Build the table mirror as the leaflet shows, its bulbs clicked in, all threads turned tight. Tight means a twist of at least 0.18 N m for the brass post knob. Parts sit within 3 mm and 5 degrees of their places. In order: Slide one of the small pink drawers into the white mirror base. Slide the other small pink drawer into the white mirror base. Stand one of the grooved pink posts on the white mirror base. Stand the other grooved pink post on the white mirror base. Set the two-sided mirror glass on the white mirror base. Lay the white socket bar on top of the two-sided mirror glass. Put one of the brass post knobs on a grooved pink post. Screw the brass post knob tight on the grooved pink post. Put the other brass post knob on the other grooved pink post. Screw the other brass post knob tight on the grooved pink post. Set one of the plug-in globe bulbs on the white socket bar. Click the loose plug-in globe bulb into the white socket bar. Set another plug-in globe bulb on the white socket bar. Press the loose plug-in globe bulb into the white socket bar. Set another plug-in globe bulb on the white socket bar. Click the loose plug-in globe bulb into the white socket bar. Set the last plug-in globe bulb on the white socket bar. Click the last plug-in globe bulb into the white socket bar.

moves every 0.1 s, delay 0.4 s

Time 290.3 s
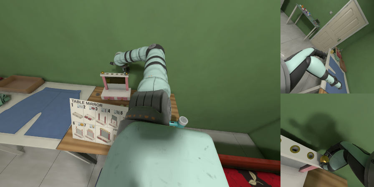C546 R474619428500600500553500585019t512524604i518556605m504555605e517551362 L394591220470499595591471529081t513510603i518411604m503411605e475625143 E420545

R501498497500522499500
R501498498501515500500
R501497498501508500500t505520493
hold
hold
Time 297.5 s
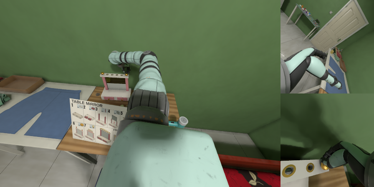C546 R474618428500600500570499572003t519534603i517550605m503551606e512555362 L394591220470499595591471529081t513510603i518411604m503411605e474625142 E420545

R502499497t488491501
hold
R502499497t489493500
R500497498t489493500
R498494499
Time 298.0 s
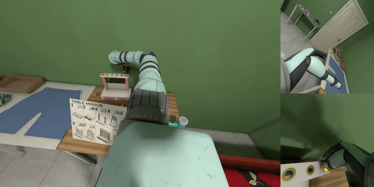C546 R474618428501600500570499571008t514529605i517550605m503550606e512556362 L394591220470499595591471529081t513510603i518411604m503411605e475625142 E420545

R498488499t490495499
R500483498
R501482497t494499499
R501484498t505504500
R501490499t509506500
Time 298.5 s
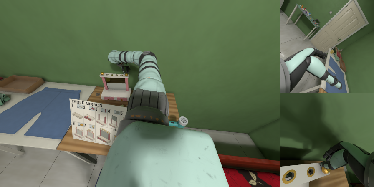C546 R473617429501600500570499571012t511525605i517550605m503550606e511555362 L394591220470499595591471529081t513510603i518411604m503411605e475625142 E420545

hold
hold
Rt502502500
hold
hold
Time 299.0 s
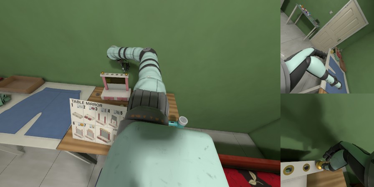C546 R473610429501600500570499572010t509527605i517550605m503550606e511552363 L394591220470499595591471529081t513510603i518411604m503411605e474625143 E420545

R500498499
R500499499
hold
hold
hold
Rt500494500i500505500m500505500
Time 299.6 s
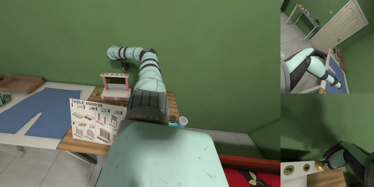C546 R472610429501600500570499572008t512529605i517550605m503550606e511552362 L394591220470499595591471529081t513510603i518411604m503411605e474625142 E420545

Rt500489500i500511500m500511500
Rt500487500i500513500m500513500
hold
hold
hold
hold
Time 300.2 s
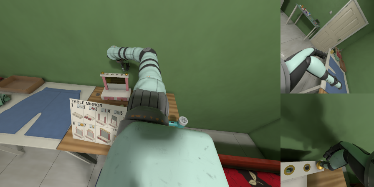C546 R472610429501600500570499572021t512522605i517556605m503557606e511552362 L394591220470499595591471529081t513510603i518411604m503411605e474625142 E420545

hold
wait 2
R503502496t500499500i500501500m500501500
R505506493
R505507493
R505505495
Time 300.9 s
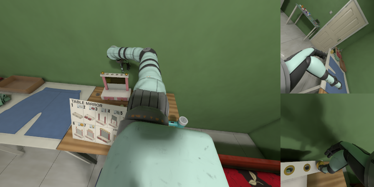C546 R472610429501600500570499572035t512515605i517563605m503564606e511552362 L394591220470499595591471529081t513510603i518411604m503411605e474625142 E420545

R503502496
hold
hold
hold
hold
